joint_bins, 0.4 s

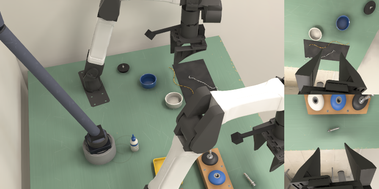R joints 1 26 73 81 88 -1, 401 -292 118, -1 3 -100, -4 100 3, 75. L joints 23 20 77 87 90 11, 331 177 143, -7 2 -100, 20 98 1, 54. Camera -91 -924 1166, 18 68 -71, 94 -34 -8

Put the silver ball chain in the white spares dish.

128 128 128 128 128 128 255 135 186 71 124 128 82 125
